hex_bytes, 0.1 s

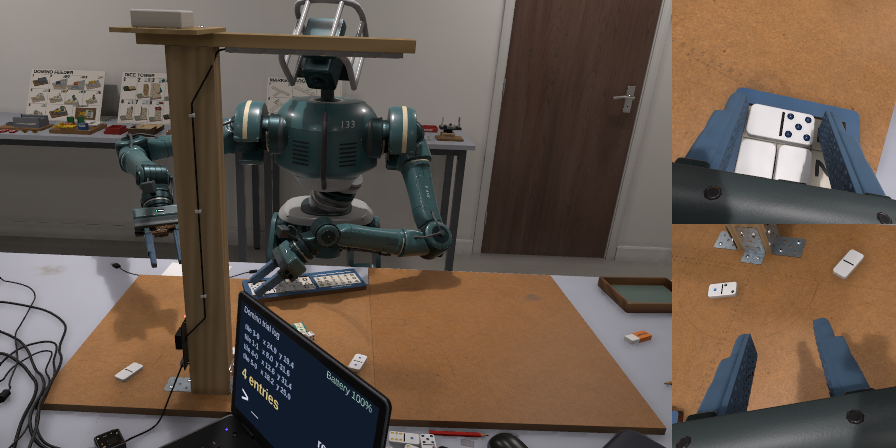R -343 494 1050, 31 65 -70, -92 0 -40, 44. L -171 617 1178, -77 60 -23, -29 -1 96, 56. Base. Camera 646, 1 36 93, 100 -3 0

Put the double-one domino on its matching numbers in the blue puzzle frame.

8008008008008008009938187FE7EE80080080068E800800800
